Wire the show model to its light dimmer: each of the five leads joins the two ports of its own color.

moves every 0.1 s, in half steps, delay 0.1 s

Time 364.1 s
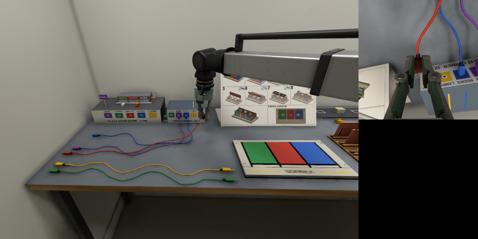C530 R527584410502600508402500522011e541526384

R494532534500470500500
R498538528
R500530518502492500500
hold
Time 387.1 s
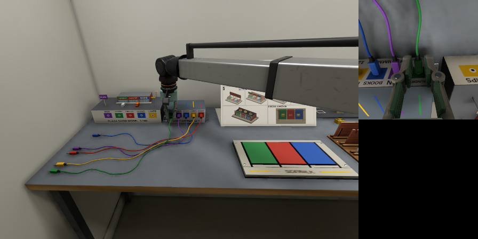C530 R492591423500600508400500504022e508532400

R500500500
R500486494
R500464484
R498442464
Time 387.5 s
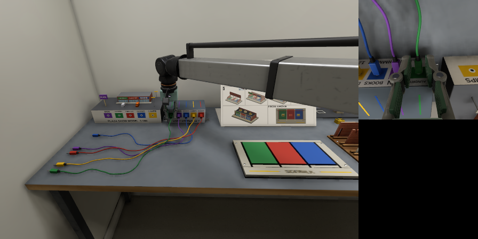C530 R492590423500600508400500504022e508532400

R498428442
R497432428
R497446428
R498466446
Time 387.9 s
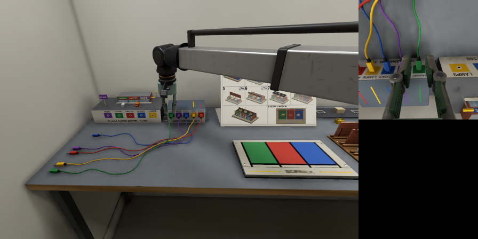C530 R491579414500600508400500505022e508522392

R498484470
hold
hold
hold
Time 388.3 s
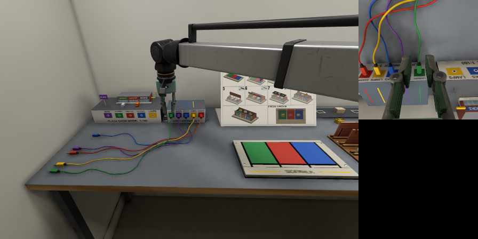C530 R491576408500600508400500505022e508519386

hold
B503500500
B510500500
B521500500
R498502500 B533500500
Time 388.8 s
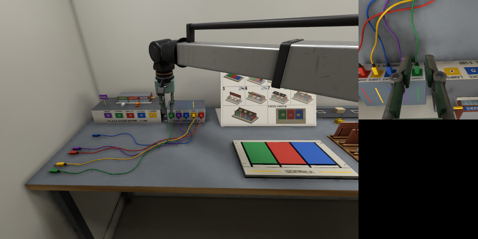C530 R489576408500600508400500505022e507519386

B544500500
B552500500
B559500499
B564500499
